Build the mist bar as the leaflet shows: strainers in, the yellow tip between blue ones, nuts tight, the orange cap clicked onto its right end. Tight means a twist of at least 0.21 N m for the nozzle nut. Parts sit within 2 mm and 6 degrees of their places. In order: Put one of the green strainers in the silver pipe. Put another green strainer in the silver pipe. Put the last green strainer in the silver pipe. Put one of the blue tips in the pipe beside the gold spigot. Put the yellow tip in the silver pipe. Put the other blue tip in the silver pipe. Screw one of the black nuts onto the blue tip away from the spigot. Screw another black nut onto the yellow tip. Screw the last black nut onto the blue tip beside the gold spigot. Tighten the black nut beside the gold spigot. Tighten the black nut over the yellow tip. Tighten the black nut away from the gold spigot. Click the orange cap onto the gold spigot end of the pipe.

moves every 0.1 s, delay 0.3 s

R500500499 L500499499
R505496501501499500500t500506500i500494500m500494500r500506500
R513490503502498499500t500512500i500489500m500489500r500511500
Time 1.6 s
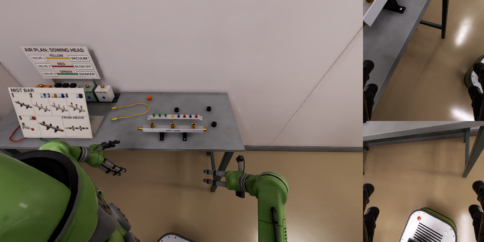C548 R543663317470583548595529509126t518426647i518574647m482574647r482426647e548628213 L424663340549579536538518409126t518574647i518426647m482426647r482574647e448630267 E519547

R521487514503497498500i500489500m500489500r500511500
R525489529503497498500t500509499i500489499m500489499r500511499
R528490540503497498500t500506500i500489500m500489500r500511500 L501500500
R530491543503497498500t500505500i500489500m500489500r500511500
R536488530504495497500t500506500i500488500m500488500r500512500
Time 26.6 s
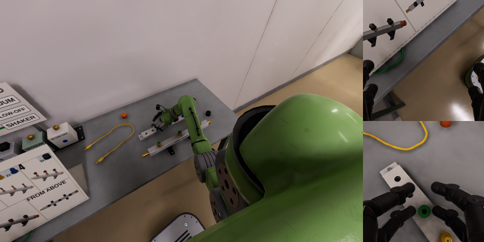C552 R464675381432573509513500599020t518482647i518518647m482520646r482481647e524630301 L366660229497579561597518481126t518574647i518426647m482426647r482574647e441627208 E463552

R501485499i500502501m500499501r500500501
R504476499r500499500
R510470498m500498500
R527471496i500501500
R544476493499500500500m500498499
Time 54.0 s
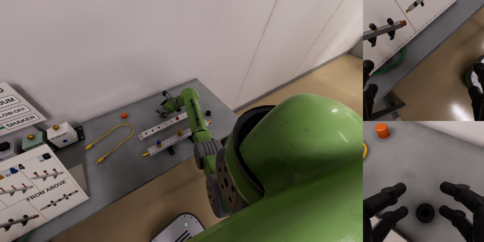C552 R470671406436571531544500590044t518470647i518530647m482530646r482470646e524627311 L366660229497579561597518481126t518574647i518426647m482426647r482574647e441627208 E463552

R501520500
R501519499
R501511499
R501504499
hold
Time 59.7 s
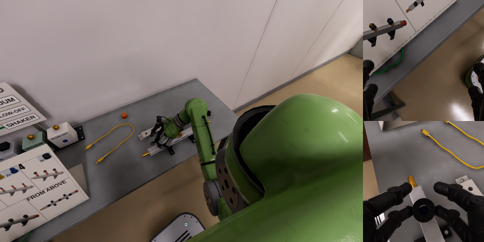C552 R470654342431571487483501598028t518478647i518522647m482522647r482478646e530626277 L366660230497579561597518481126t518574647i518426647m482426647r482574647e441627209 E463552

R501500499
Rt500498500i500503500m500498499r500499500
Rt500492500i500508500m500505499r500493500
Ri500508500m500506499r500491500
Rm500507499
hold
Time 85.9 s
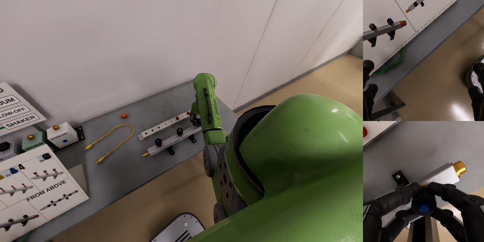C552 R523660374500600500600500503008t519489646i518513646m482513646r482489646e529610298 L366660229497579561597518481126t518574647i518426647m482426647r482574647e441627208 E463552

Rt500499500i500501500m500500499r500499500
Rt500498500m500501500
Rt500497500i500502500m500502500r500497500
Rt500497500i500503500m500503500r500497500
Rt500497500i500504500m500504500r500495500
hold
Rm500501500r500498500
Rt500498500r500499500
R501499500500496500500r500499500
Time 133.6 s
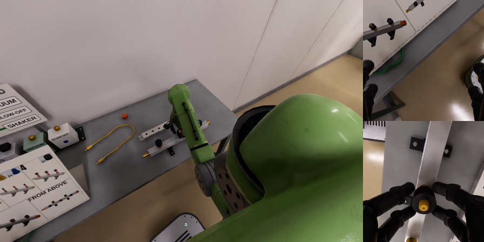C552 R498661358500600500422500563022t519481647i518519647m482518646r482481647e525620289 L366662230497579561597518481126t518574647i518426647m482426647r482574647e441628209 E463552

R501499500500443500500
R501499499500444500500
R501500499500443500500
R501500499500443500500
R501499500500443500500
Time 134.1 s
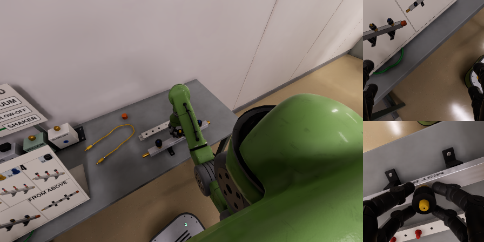C552 R498661358500600500405500467022t519481647i518519647m482518646r482481647e524624290 L366662230497579561597518481126t518574647i518426647m482426647r482574647e441628209 E463552

R501500499500443500500
R500500499500444500500
R500500499500444500500
R501499499500443500500
R501499499500455500500
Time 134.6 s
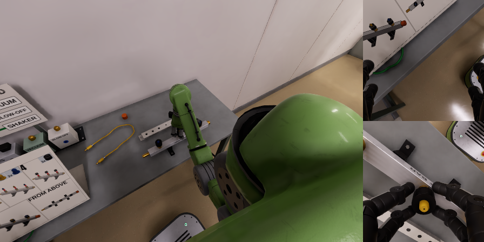C552 R498661358500600500477500403022t519481647i518519647m482518646r482481647e524627291 L366662230497579561597518481126t518574647i518426647m482426647r482574647e441628209 E463552

R501499499500477500500
hold
R501500500
hold
hold
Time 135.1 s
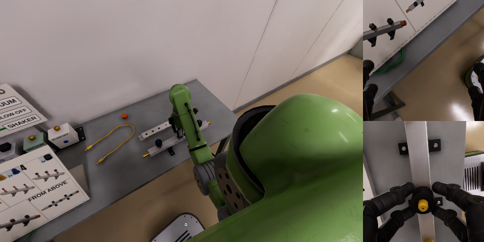C552 R498661358500600500546500411022t519481647i518519647m482518646r482481647e524626291 L366662230497579561597518481126t518574647i518426647m482426647r482574647e441628209 E463552

Rt500505500i500494500m500495500r500506500
hold
Rt500505500i500494500r500506500
Rt500502499i500497499r500503499
Rt500506498i500491496m500492497r500509496
Rt500509496i500487494m500487495r500514494
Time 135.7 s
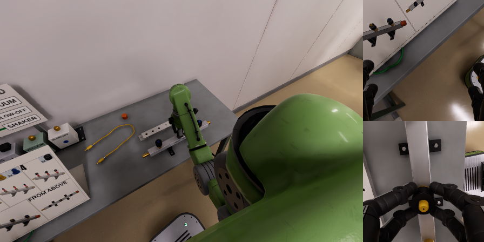C552 R498661358500600500546500411013t519486647i518515647m482515647r482485647e524626291 L366662230497579561597518481126t518574647i518426647m482426647r482574647e441628209 E463552

R501499499500512500500t500507497i500489495m500489495r500511495e501494497 Le500501500
R501499499500534500500t499507497i500489495m500489495r500512495
R501499499501551500500t499507497i500489495m500488495r500513494
R501498499501558500500t499508496i500487494m500487494r500515493
R501498499500558500500t500510495i500485493m500485493r500516492
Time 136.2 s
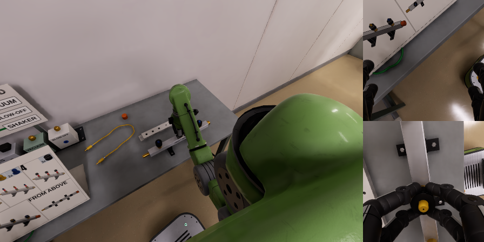C552 R498662358500600499535499406004t519490645i518510645m482511645r482489646e524626291 L366662229497579561597518481126t518574647i518426647m482426647r482574647e441629208 E463552

R501498500500558500500t500511495i500484492m500484492r500518491
R501498500500558500500
R502498499500558500500t499511495i500483492m500483492r500518491
R502498499500558500500e501493498
R502498499500559500500e500498499
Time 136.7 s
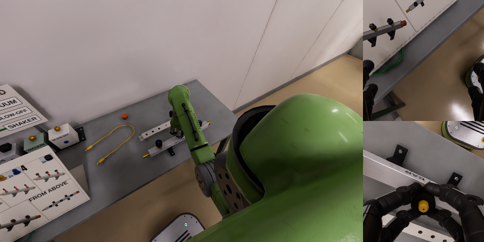C552 R498662358500600500439500421002t519491645i518509645m482510645r482490645e525621289 L366662229497579561597518481126t518574647i518426647m482426647r482574647e441629208 E463552

R501498499501559500500t499509496i500484493m500484493r500517493
R501497499500558500500e500498500
R502497499500558500500e500501501
R502498499500558500500t499508497i500486494m500486494r500515493e500502501
R501498499500559500500t499507497i500487494m500487494r500513494e500499500
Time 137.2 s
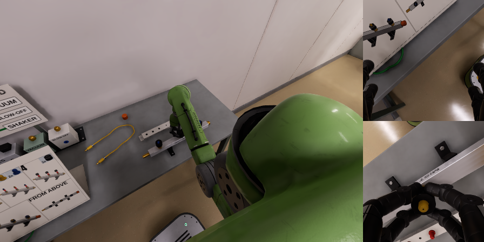C552 R498662358500600500400500502002t519491645i518509645m482510645r482490645e525617288 L366662229497579561597518481126t518574647i518426647m482426647r482574647e441629208 E463552

R501498499500559500500t499506497i500488495m500489495r500511495e500499501
R501498499500558500500t500505498i500490496m500490496r500510496e500500501
R502498499501558500500t500504498i500492496m500492496r500508496e500499500
R502498499501554500500m500492497e500500500
R501498499500547500500t499503499i500493497m500493498r500507497
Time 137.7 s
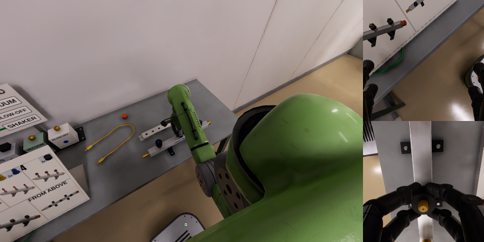C552 R498662358500600500459500591003t519491645i518509645m482510645r482490646e525616288 L366662229497579561597518481126t518574647i518426647m482426647r482574647e441628208 E463552

R501498499500538500500m500493497e500499501
R502498499500528500500i500492497m500492497r500508497 Le500498500
R502498499500518500500i500494497m500494497r500506497e500501500
Rt499502499i500495498m500496498r500505498
R501498499501502500500m500495498
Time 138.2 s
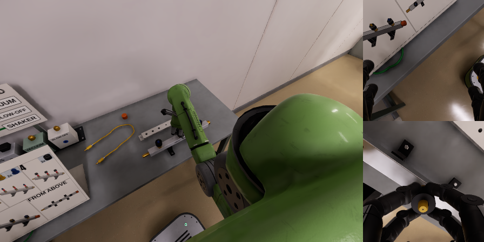C552 R498661358500600500540500592004t519490646i518510646m482511646r482490646e525615288 L366661229497579561597518481126t518574647i518426647m482426647r482574647e441628208 E463552

Rt499503498r500507497
hold
R501498499500506500500t500502499i500496498m500496498r500505498
R501498499500518500500t500504498i500493497m500493497r500508496e500501501
R501498499500527500500
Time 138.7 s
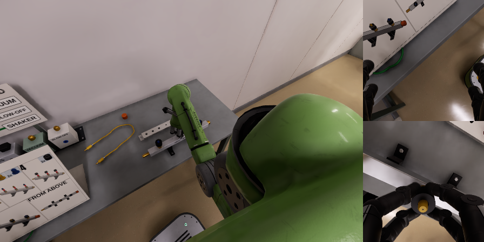C552 R498661358500600500550500587004t519490646i518510646m482511646r482489646e525616288 L366661229497579561597518481126t518574647i518426647m482426647r482574647e441628208 E463552

R501498499500531500500t499505498i500492497e500499500 Le500500500
R501498499500533500500t499505498i500491496m500492496r500509496
R501498499500537500500t499506498i500490496m500490496r500511496
R501498499500531500500i500491496m500491496r500510496
R501497499501517501500i500491496r500511496
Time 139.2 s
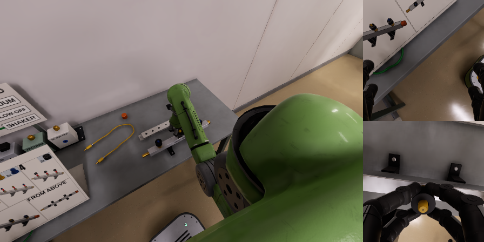C552 R498661358501600500579500562004t519490645i518510645m482511646r482489646e525615288 L366661229497579561597518481126t518574647i518426647m482426647r482574647e441627208 E463552

Rt500505498i500492497m500492497r500509496
Ri500493497m500493497
R501498499t500504498m500494498r500508497
Rt500502499i500496498m500497499r500504498
Rt499500500i500499500m500499500r500501500
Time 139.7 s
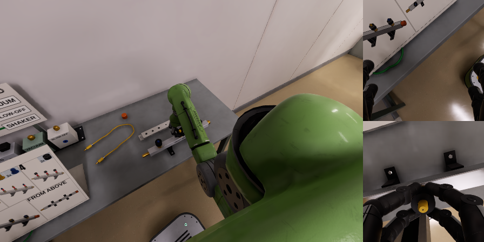C552 R498661358500600500595500531003t519490646i518509646m482511645r482489646e525613287 L366661229497579561597518481126t518574647i518426647m482426647r482574647e441627208 E463552

Rt500499500i500501500m500501500r500499500
R501498499t500498500i500502500m500502500r500499500
Rt500498500i500502500m500502500r500498500
Rt500497500i500503500m500503500r500497500
Rt499494500i500506500m500506500r500494500
Rt499494500i500507500m500506500r500494499
Rt499496500i500507500m500504500
Ri500503500r500498500
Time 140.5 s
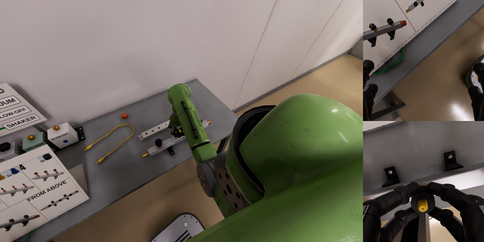C552 R498660358500600501595500531010t519487646i518512646m482513646r482486647e525613287 L366661230497579561597518481126t518574647i518426647m482426647r482574647e441627209 E463552

R501500499499488500500t500500501m500500501
R501500499500466500500
R501499499500448500500r500501500
R501499499500442500500
R501499500500441500500
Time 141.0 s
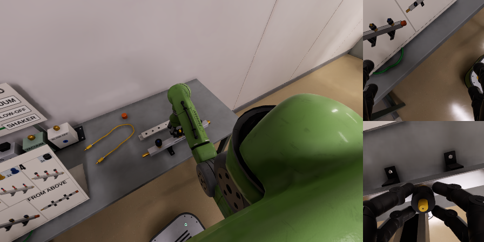C552 R498660358500600500593500536022t518481646i518519646m482519646r482481646e525613288 L366661230497579561597518481126t518574647i518426647m482426647r482574647e441627209 E463552

R501500500500441500500
R501500499500441500500
R501500499500441500500
R501500499500442500500e500501501
R501499499500442500500
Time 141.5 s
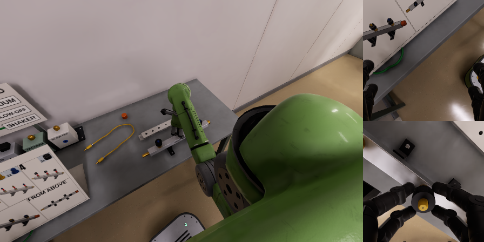C552 R498660358500600500521500598022t518481647i518519646m482518647r482481646e525617289 L366661230497579561597518481126t518574647i518426647m482426647r482574647e441627209 E463552

R501499499500441500500e500499500
R501500500500441500500
R501500500500454500500e500498501 Le500501500
R501500500500476500500
hold
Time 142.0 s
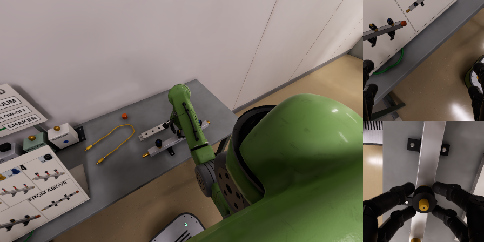C552 R498661358500600500434500575022t518481647i518519646m482518647r482481646e525620289 L366662230497579561597518481126t518574647i518426647m482426647r482574647e441628209 E463552

R501499499
R501499499500500500500
Rt500506500i500496501m500494500r500504501
Ri500491501
Rt500506499i500496500r500505500
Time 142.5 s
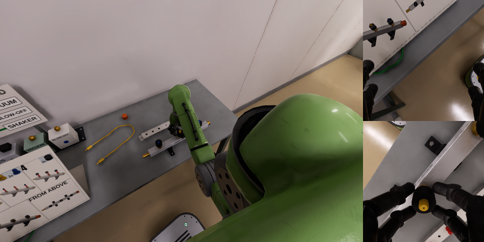C552 R498662358500600500405500532022t518481647i518519646m482518647r482481646e525620289 L366662230497579561596518481126t518574647i518426647m482426647r482574647e441629209 E463552

Rt500504500i500494500m500496500r500506500
R501499499t500507497i500490496m500489496r500510496
Rt500512495i500482492m500482492r500517492
R501499499500510500500m500483491
R501499499500528500500i500487494m500484493r500513494
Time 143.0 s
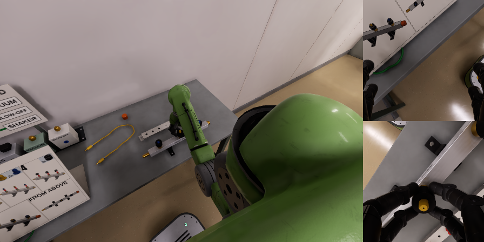C552 R498662358500600500405500532011t518487647i518515647m482513647r482486647e525620289 L366662230497579561597518481126t518574647i518426647m482426647r482574647e441629209 E463552

R501498499500542500500t499508497i500489496m500487495r500511496
R501498499501548500500m500487495
R501498499501548500500t499509496i500487494m500485493r500512495e500497499
R501498499500548500500
R501498499500538500500i500488494m500486493r500511495e500499501
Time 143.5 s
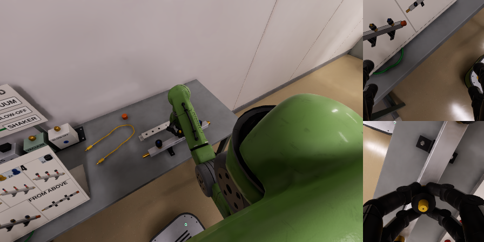C552 R498662358500600499421500561004t519490646i518511646m482510646r482490645e525618288 L366662229497579561597518481126t518574647i518426647m482426647r482574647e441629208 E463552

R501498499500519500500t500508497i500489496m500487495r500510496 Le500497500
Rt500506498i500492497m500490496r500507497
Rt499504498i500494498m500492497r500505498
Rt499504498i500495498m500493497r500505498
Rt499503498i500496498m500494497r500504498
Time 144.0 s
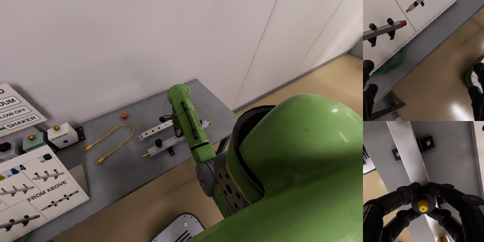C552 R498661358500600500477500597004t519491646i518511646m482510646r482490646e525615288 L366661229497579561597518481126t518574647i518426647m482426647r482574647e441628208 E463552

R501499499500503500500t499503499r500503499
R501499499500518500500r500504499e500503501
R501499499500533500500t499505498i500493497m500491496r500506497
R501499499500542500500r500507497e500502500 Le500500500
R501498499501545500500t500506497m500490496e500501500
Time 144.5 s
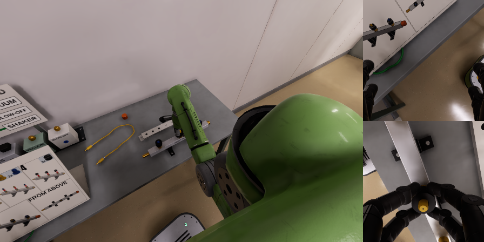C552 R498662358500600500481500598006t519490646i518512646m482511646r482489646e525616288 L366662229497579561597518481126t518574647i518426647m482426647r482574647e441628208 E463552

R501498499501549500500t500507497i500491497m500489495r500508497e500501500
R501498499500551500500t499508496i500489496m500487494r500510496e500498500
R502498499500535500500t499509496i500488495m500486493r500511495
Rm500486494r500510496
R501498499i500490496
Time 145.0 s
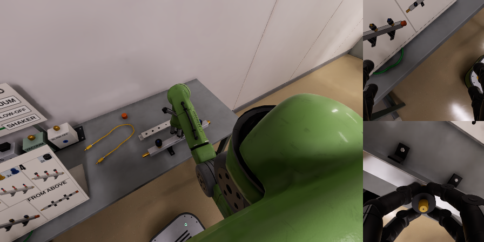C552 R498661358500600500555500583005t519490646i518511646m482511646r482490646e525616288 L366661229497579561597518481126t518574647i518426647m482426647r482574647e441627208 E463552

R501498499500500500500
hold
Rt499506498i500492497m500490496r500507497
Rt500502499i500497499m500497499r500503499
Rt500499500i500501500m500501500r500499500
Rt500499500i500501500m500501500r500499500
Rt500498500i500502500m500502500r500498500
Rt500498500i500502500m500502500r500498500
Rt500495500i500506500m500505500r500494500
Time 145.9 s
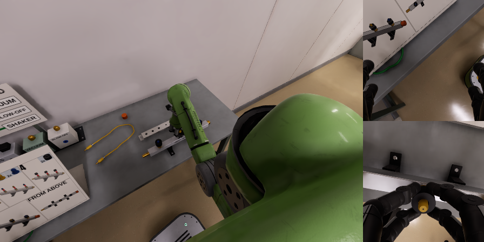C552 R498661358500600500572500570007t519489646i518512646m482512647r482489646e525615288 L366661229497579561597518481126t518574647i518426647m482426647r482574647e441627208 E463552

Rt499494500i500507500m500506500r500493500
Ri500507500r500493500
Ri500503500m500502500r500497500
R501500500500497500500i500500501
R501500500500477500500i500499500
R501499499500456500500
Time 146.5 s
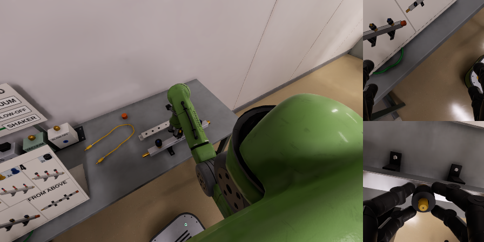C552 R498661358500600500572500570022t518482646i518519646m482518647r482481646e525615288 L366661230497579561597518481126t518574647i518426647m482426647r482574647e441627209 E463552

R501499499500444501500
R501499499500441500500
R501500499500441500500
R501500499500441500500e500502501
R501500500500442500500
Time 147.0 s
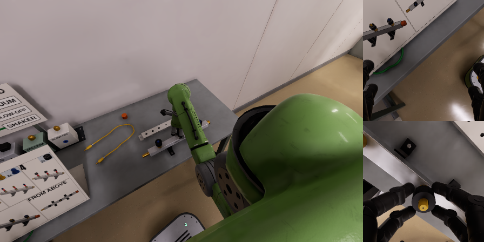C552 R498661358500600500518500598022t518481646i518519647m482518647r482481646e525617289 L366661230497579561597518481126t518574647i518426647m482426647r482574647e441627209 E463552

R501500500500442500500e500499500
R501500499500441500500e500499500
R501499499500441500500e500498500
R501500499500441500500
R501499499500445500500
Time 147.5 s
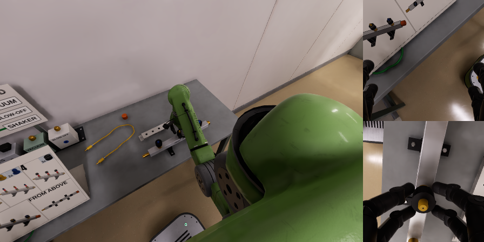C552 R498662358500600500425500566022t518481646i518519646m482518647r482481646e525621289 L366662230497579561597518481126t518574647i518426647m482426647r482574647e441628209 E463552

R501500499500464500500
R501499500500486500500
hold
hold
R501500499500500500500t500502500i500497500m500497500r500502500
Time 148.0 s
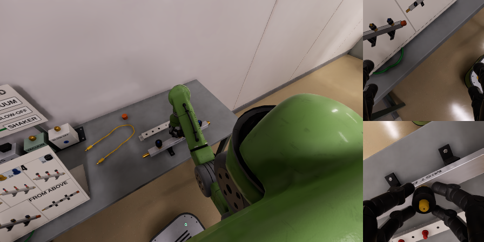C552 R498662358500600500401500488022t518481646i518519646m482518647r482481646e525622289 L366662230497579561597518481126t518574647i518426647m482426647r482574647e441628209 E463552

Rt500505500i500495500m500495500r500504500
Rm500495500
Rt500505500i500495500m500495500r500504500
Rt500504500i500495500m500495500r500504501
Ri500499500m500499500r500504501
Rt500501500i500499500m500498499r500502500
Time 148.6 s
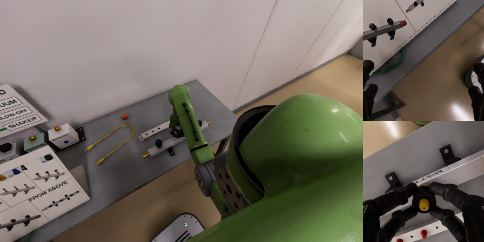C552 R498662358500600500401500487013t518486646i518515647m482515647r482484646e524622290 L366662230497579561597518481126t518574647i518426647m482426647r482574647e441628209 E463552

Rt500509496i500486494m500485493r500512494
R501500499500503500500t500514493i500478489m500477489r500519490
R501499499500520500500t500512494i500481491m500480491r500515493
R501499499500539500500t500512495m500481491r500515493
R502498499500549500500t500511495i500482492m500481491r500517492
R502498499500551500500t500509496i500486493m500484492r500513494
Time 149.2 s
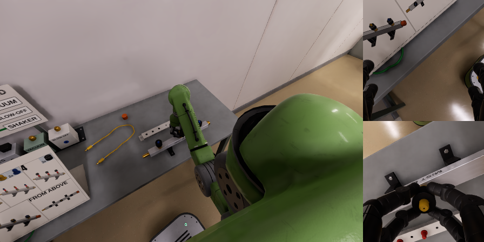C552 R498662358500600500401500489006t518489646i518511646m482512646r482489645e525622289 L366662230497579561597518481126t518574647i518426647m482426647r482574647e441628209 E463552

R502498499500552500500t499509495i500485492m500483491r500514493
R502498499501549500500i500484492m500482491r500514493e500496499
R501498499501532500500
R502498499500514500500
Rt500511495i500484492m500481491r500515493
